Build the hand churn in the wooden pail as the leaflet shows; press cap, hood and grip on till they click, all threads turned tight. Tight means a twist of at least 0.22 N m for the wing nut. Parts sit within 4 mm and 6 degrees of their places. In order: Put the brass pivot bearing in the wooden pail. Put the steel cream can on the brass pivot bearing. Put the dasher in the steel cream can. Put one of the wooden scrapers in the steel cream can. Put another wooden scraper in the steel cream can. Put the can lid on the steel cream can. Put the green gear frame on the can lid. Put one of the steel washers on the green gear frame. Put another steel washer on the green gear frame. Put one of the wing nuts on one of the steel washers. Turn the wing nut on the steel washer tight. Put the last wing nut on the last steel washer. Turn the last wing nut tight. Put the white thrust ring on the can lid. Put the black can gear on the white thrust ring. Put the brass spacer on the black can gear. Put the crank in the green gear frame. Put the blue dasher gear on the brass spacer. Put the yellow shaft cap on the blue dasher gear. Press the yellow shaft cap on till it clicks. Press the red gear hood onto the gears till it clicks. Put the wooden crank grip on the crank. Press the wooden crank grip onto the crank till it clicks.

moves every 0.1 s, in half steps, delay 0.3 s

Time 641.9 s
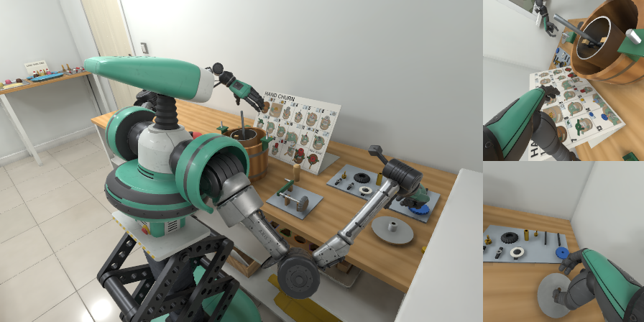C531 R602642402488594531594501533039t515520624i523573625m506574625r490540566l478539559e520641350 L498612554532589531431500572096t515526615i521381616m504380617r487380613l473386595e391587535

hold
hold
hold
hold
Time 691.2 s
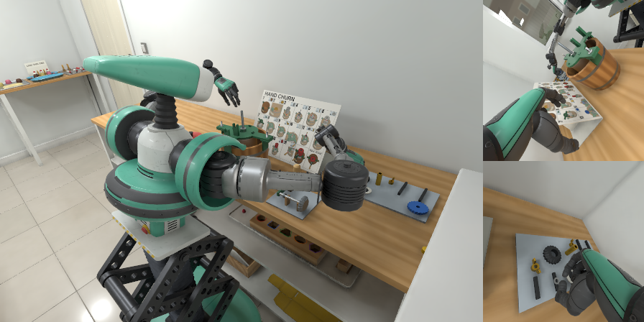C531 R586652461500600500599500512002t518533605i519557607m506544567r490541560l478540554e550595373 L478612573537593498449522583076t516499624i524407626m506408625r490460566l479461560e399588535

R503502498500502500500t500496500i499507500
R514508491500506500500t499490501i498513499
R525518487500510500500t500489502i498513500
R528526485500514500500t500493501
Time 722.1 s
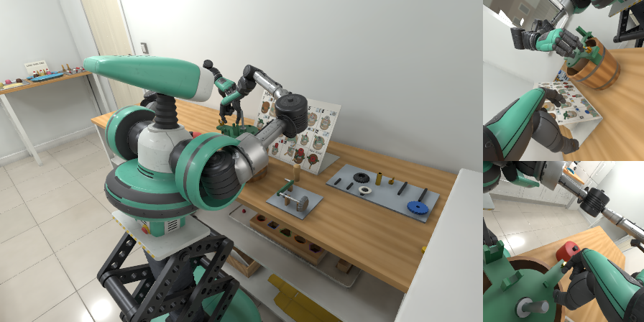C531 R477612517498600499403499525023t515520624i514572625m507543574r491540566l479539559e530577437 L478612573537593498449522583076t516499624i524407626m506408625r490460566l479461560e399588535

R471500514500502500500i500504501
R476500522500504500500i500506501
R487500527i499507501
R495500529i499508501
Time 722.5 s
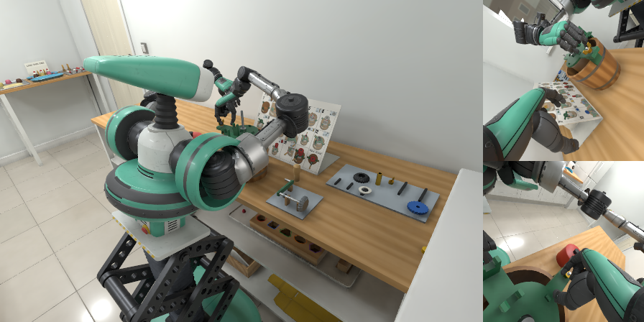C531 R472612515498600499404498527020t515520624i516567625m507543574r491540566l479539559e530576436 L478612573537593498449522583076t516499624i524407626m506408625r490460566l479461560e399588535

R499500522500502500500
Ri499505500
Ri499503500
hold
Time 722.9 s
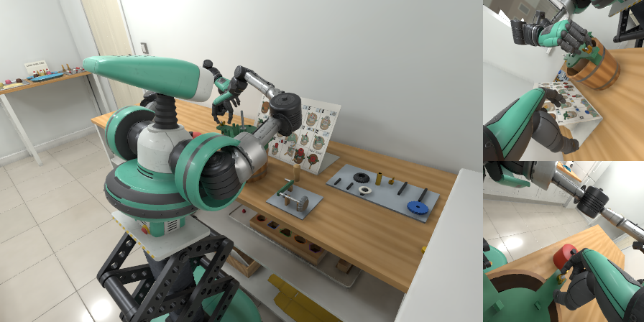C531 R468613520498600499404498529023t515521624i516573626m507543574r491540566l479539559e526576440 L478612573537593498449522583076t516499624i524407626m506408625r490460566l479461560e399588535

R504498502i499500500
R511500510502502499500e497490499
R518500517i499498500e493494504
R526500515500504500500
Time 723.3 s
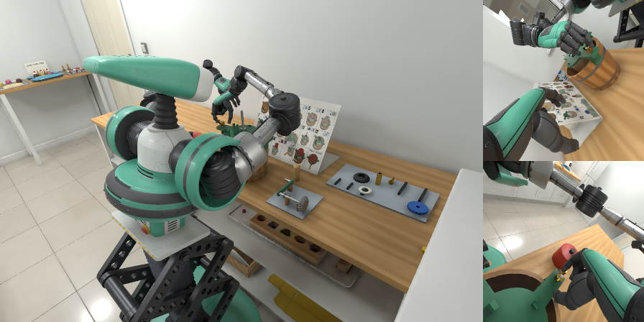C531 R469613520498600499404498529025t515520624i515576626m507543574r491540566l479539559e526577441 L478612573537593498449522583076t516499624i524407626m506408625r490460566l479461560e399588535

R529500508500504500500i499497499
R531500497500504500500i499496499
R529500486500504500500i500495499
R523500476i500494500
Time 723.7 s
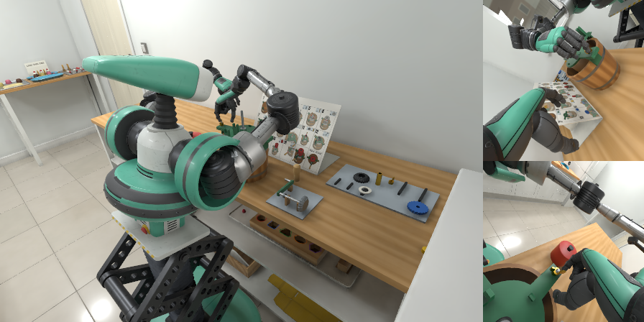C531 R472613523498600499405499531025t515520624i515577626m507543574r491540566l479539559e525576441 L477612573537593498449522583076t516499624i524407626m506408625r490460566l479461560e399588535

R514498470500504500500i501494500
R502500466i501494500
R491500468500502500500
R481500474500502500500e511488484
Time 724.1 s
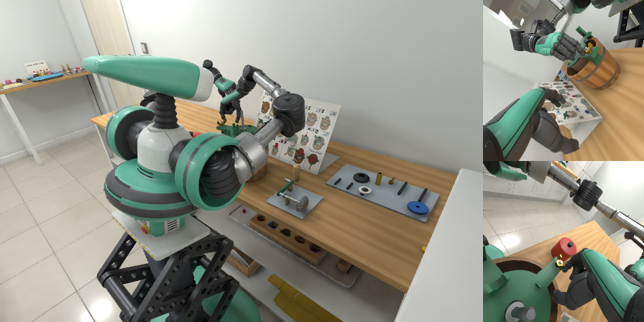C531 R477613521498600499406498533025t515520624i514576625m507543574r491540566l479539559e529577438 L477612573537593498449522583076t516499624i524407626m506408625r490460566l479461560e399588535

R474498478i501498499
R469498489499502498500
R468500499500504500500i501501500
R469500510i501503501
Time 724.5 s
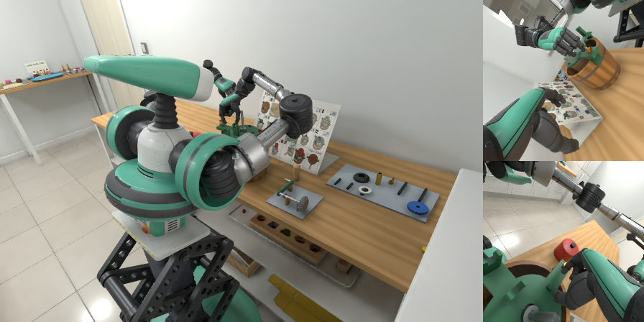C531 R476613515498600500407498536022t515520624i514570625m507543574r491540566l479539559e533576433 L478612573537593498449522583076t516499624i524407626m506408625r490460566l479461560e399588535

R474500519500502500500i500505501
R483500525500502500500i500506501
R493500530500504500500i499507501
R505502530500504500500i499508501
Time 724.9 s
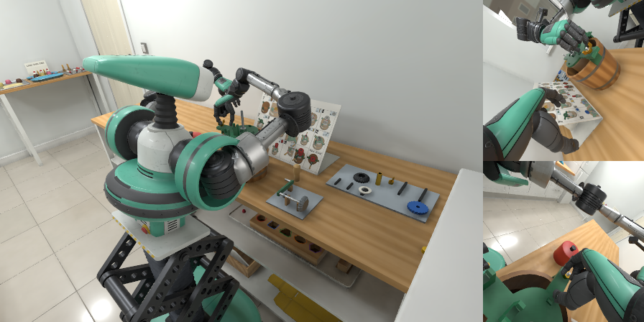C531 R470613515498600499407499537020t515520624i516568625m507543574r491540566l479539559e532574434 L478612573537593498449522583076t516499624i524407626m506408625r490460566l479461560e399587535

R512500526i499507501
R498500508
R481500493t500502500
R481502493500502500500t501513498i501486497m500500499r500500499l500500499
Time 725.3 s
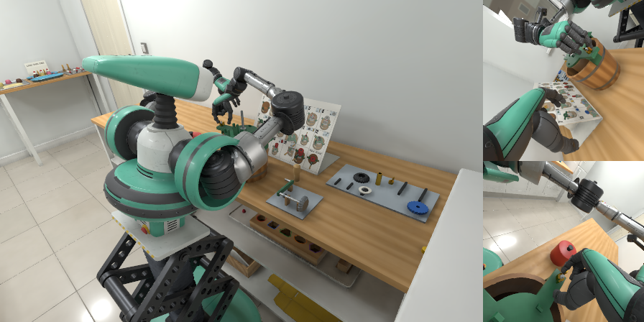C531 R469613520498600499408499539024t515521624i516574626m507543574r491540566l479539559e528575438 L477612573537593498449522583076t516499624i524407626m506408625r490460566l479461560e399587535

R492502503t503531491i504467490m500500497r500500497l500501498e495494503
Rt500498501i499499500m499500500r500500501l500500501
R500500504i498510503m500500501l500500501
Rt501483503i497516503
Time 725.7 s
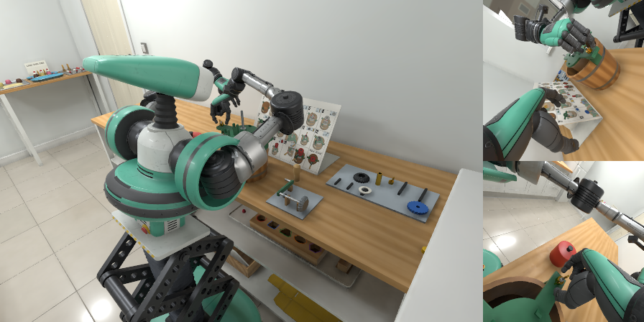C531 R467613520498600499408499540013t515528623i516568624m507543574r491540565l479539559e527575439 L478612573537593498449522583076t516499624i524407626m506408625r490460566l479461560e399587535

Rt500493501i499506501
Rt500502500i500497500
R500502500502496499500t500509499i500494499r500500499
R500504500501490497500t500504500i500497500r499500500
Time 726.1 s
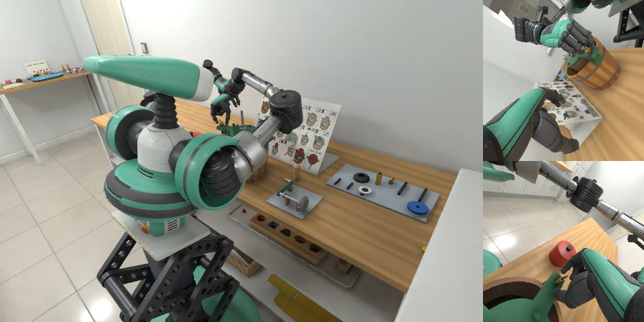C531 R467614521498600499408499540019t515523625i515571625m506543574r491540566l478539560e527574439 L478612573537593498449522583076t516499624i524407626m506408625r490460566l479461560e399588535

R500506500501488497500t500503500i500497500
R499506498501490497500t500506499i501493499m500500498r500500498l501500499
Rt500499500i500499500m499500500r501500500l501500500
Rr500500501
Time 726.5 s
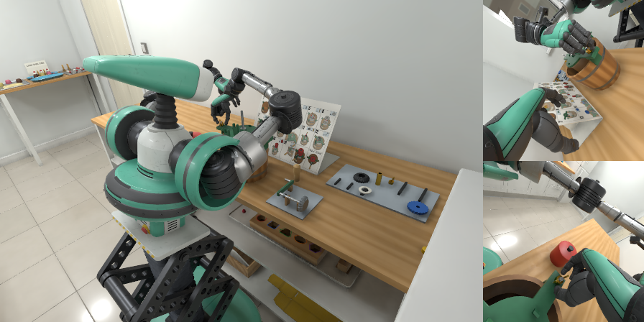C531 R467614521499600499407499537014t515527624i515568625m507543574r490540566l478539559e526575440 L478612573537593498449522583076t516499624i524407626m506408625r490460566l479461560e399588535

Rm500500501r500500501
Rt500504500i500496500
hold
Rt500505500i500495500
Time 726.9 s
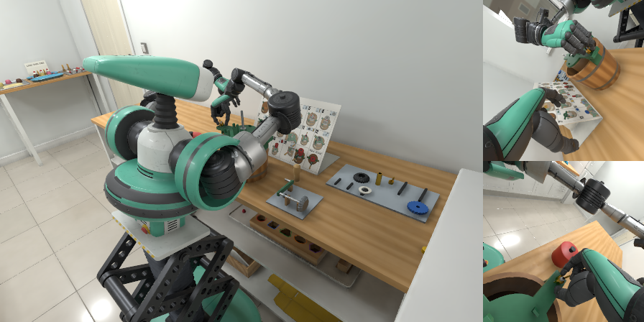C531 R467615521500600500406500533013t515528624i515566625m506543574r490540566l479539559e526575441 L478612573537593498449522583076t516499624i524407626m506408625r490460566l479461560e399588535

Rt500504500i499500500
Rt500504500
Rt500504500
Rt500500499i501497500
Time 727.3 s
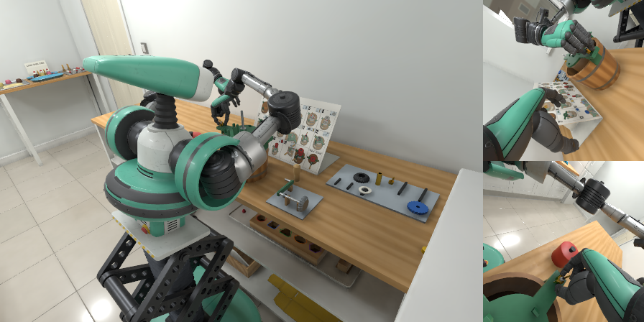C531 R467615521500600500406500533008t515531624i515564626m506543574r490540566l479539559e526575441 L477612573537593498449522583076t516499624i524407626m506408625r490460566l479461560e399588535

Rt500504498i501492498m500500499r500500499l500500499
Rt501509497i502488497m500500497r500500497l500500497
Rt500508498i501490497
Rm500500497r500500497l501500497
Rt501508498m500500497r500500497l501501498
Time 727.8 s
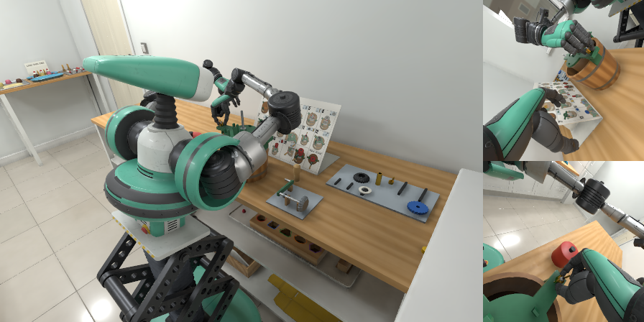C531 R467615521500600500406500533005t515534624i515563626m506543573r490540566l479539559e526575441 L478612573537593498449522583076t516499624i524407626m506408625r490460566l479461560e399588535

Rm500500497r500500497l501501498
Rm500500497r500500497l500500498
hold
Rm500500497r500501497l500500498
